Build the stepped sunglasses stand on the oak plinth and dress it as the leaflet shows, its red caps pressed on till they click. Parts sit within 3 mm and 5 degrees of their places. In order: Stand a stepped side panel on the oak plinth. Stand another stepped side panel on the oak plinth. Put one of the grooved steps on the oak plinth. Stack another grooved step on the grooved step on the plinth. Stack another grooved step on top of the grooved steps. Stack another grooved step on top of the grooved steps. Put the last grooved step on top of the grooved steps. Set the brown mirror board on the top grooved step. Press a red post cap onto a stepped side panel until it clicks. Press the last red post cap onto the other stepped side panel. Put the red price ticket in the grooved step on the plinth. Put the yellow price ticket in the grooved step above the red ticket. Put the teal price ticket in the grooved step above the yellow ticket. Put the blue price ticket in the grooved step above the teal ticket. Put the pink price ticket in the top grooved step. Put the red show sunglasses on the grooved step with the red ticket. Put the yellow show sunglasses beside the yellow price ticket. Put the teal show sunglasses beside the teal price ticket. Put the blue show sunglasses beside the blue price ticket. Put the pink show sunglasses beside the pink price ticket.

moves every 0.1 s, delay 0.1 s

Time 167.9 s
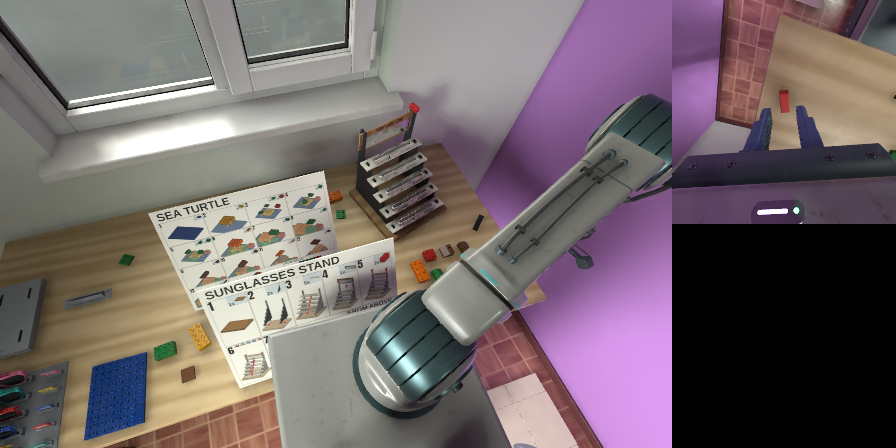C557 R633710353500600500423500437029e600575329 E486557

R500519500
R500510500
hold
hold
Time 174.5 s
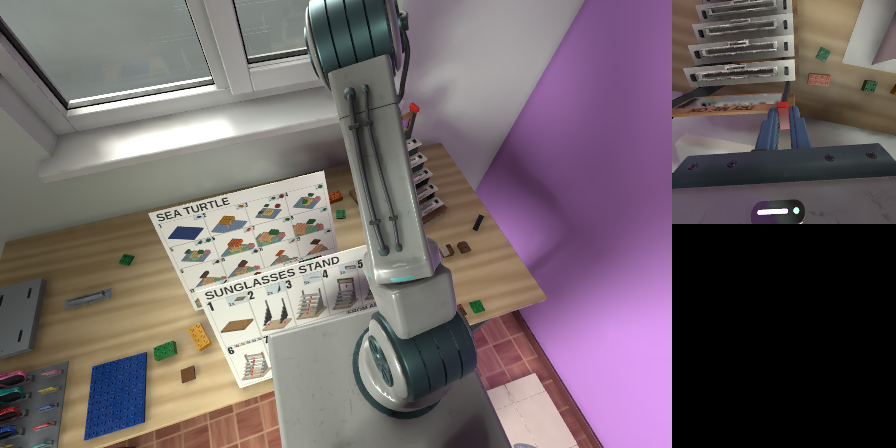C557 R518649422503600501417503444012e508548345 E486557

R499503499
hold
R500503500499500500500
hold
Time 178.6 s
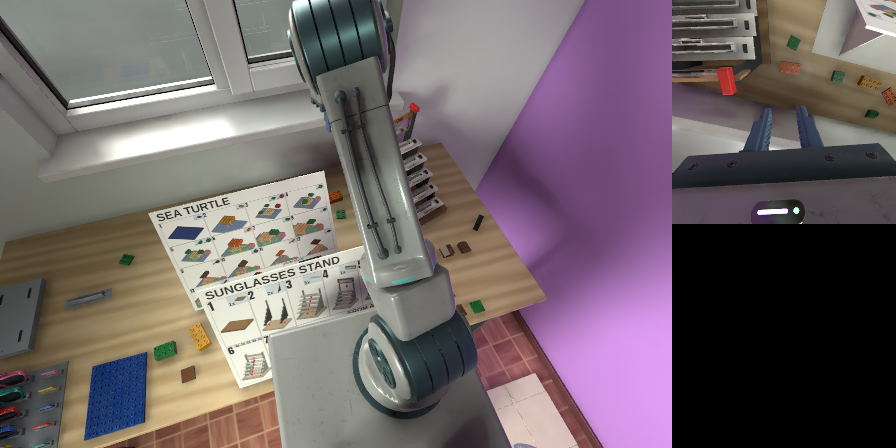C557 R497645420500600500421500439029e501547341 E486557

hold
R500500500
hold
hold
B494500498
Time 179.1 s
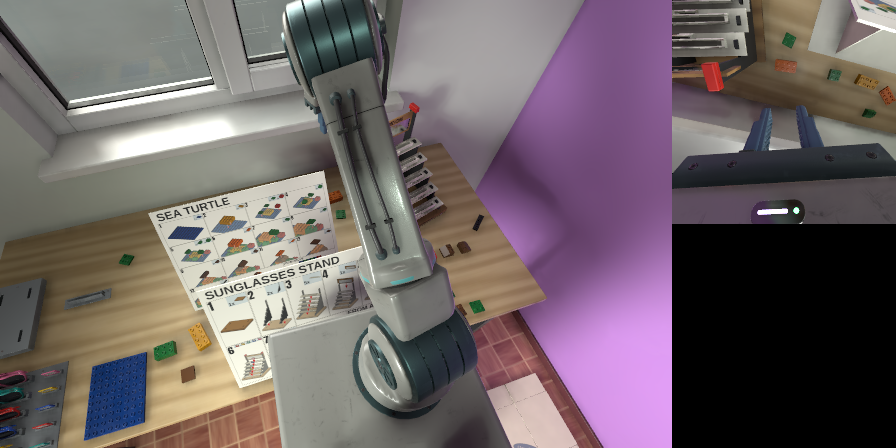C557 R495645420500600500420500439029e500547341 E486557

B483500496
B470500492
B459500489
B450501486
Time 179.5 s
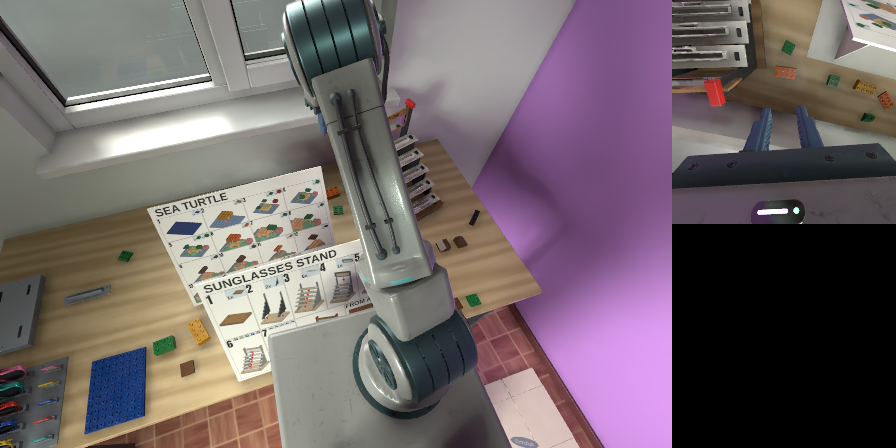C557 R495645420500600500420500439029e501547339 E486557

B443501484
B438501483
B435501484
B435501483
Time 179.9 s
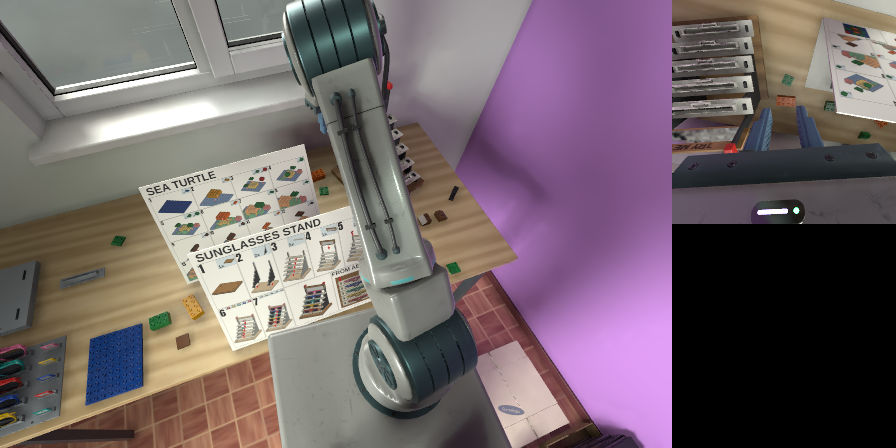C557 R495645420500600500420500439029e501547338 E486557

B438501484
B443501485
B449501487
B458501489
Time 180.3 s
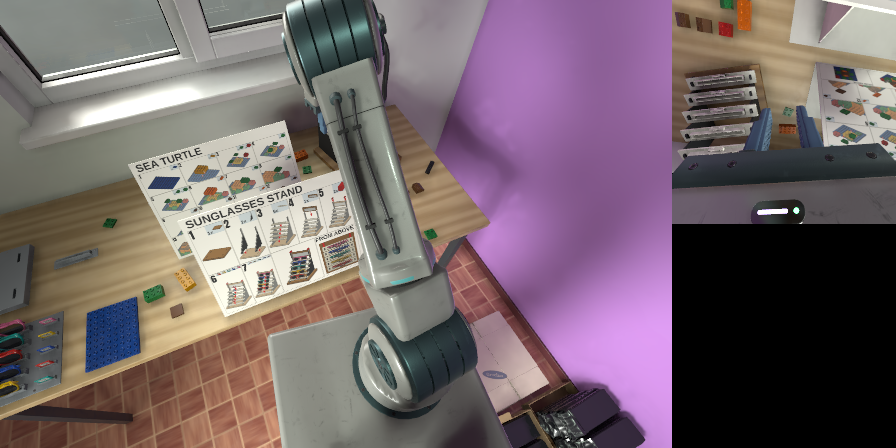C557 R495645420500600500420500439029e500547342 E486557

B469500493
B481500497
hold
B501500504
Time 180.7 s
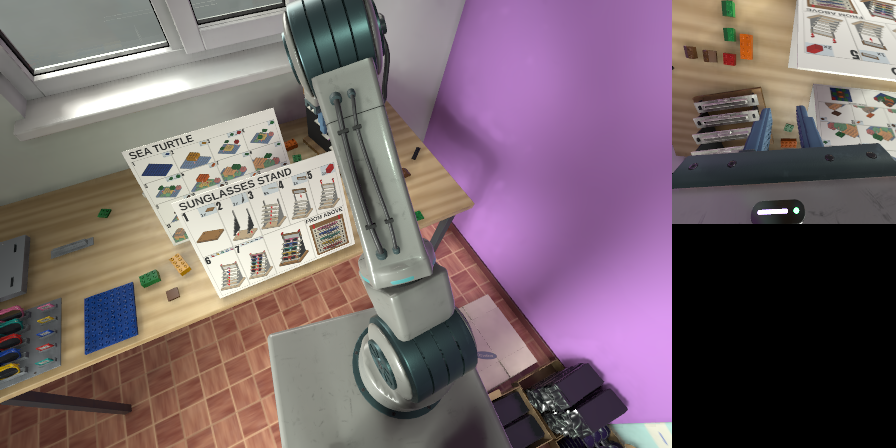C557 R495645420500600500420500439029e500547342 E486557

B506500511
B508500520
B510500529
R499500500 B513501536
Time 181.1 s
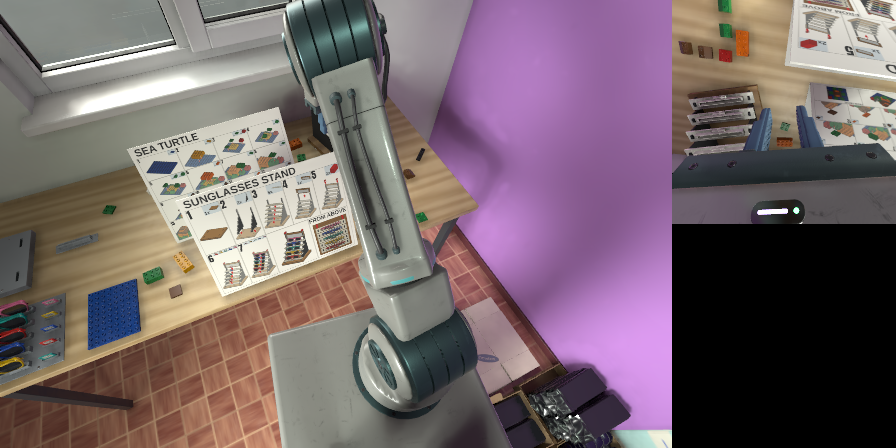C557 R495645420500600500420500439029e499547341 E486557

B516501543
B518501548
R499500500 B520501554
B522501561
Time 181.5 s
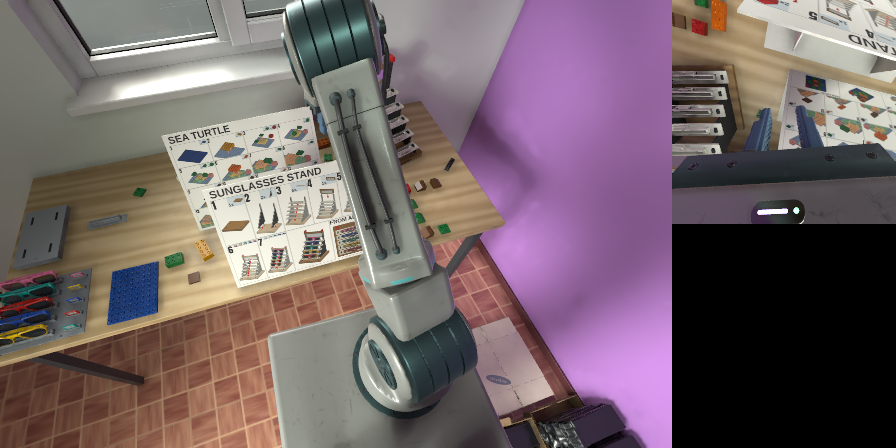C557 R495645420500600500420500439029e498547342 E486557

R499500500500499500500 B524502566
B526502571
B528502574
B529502576
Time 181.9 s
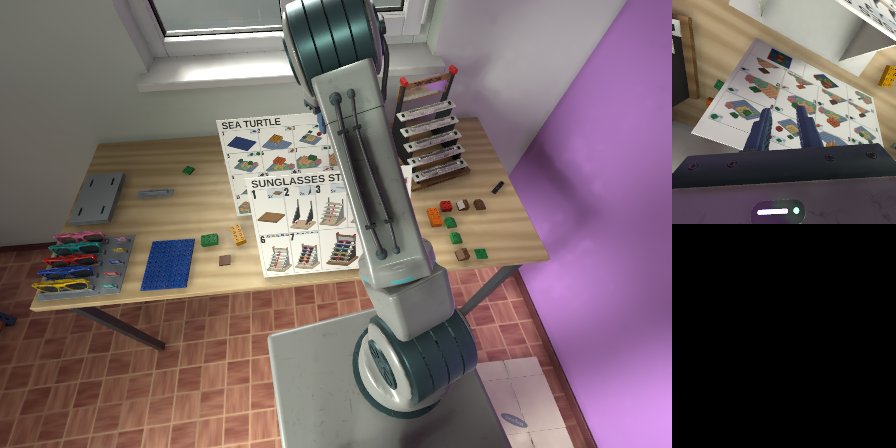C557 R495645420500600500421500439029e497547342 E486557

B530502580
B531503582
R499500499 B531503584
B531503583
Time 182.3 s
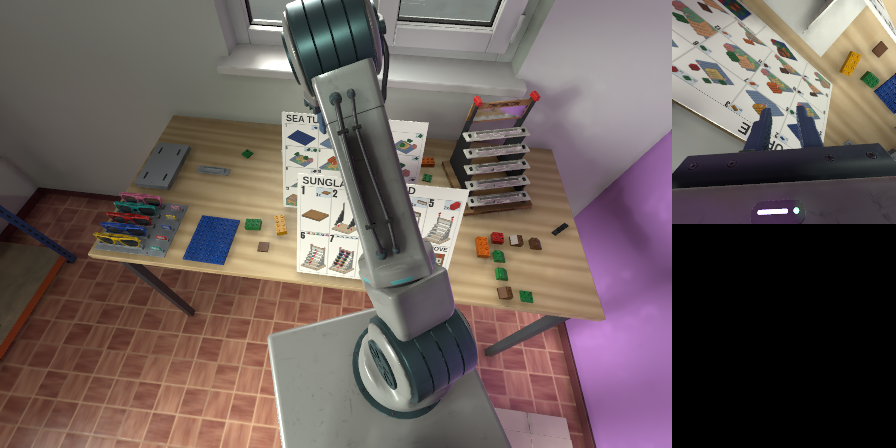C557 R495645420500600500421500439029e497547342 E486557

B531503581
B530503581
B530503579
B529503577
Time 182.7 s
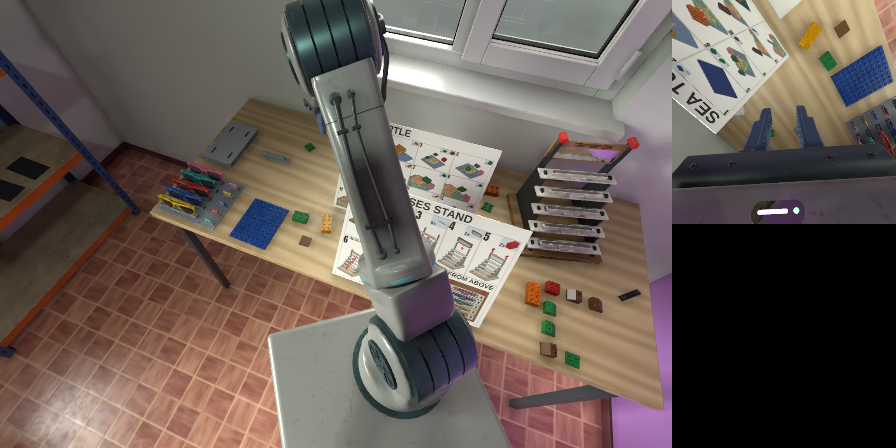C557 R495645420500600500421500439029e497547342 E486557

B528502573
B526502569
R501499500 B524502565
B522502562
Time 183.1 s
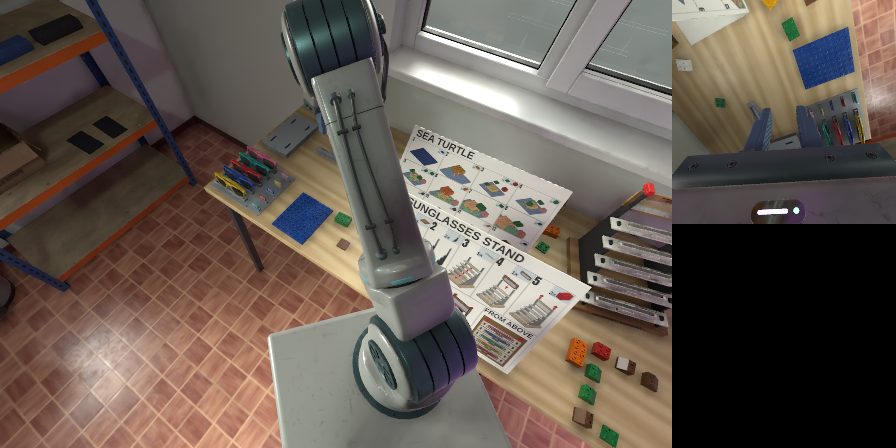C557 R495645420500600500421500439029e497547341 E486557

B520502555
B518502548
R501500500 B516502541
B513501535
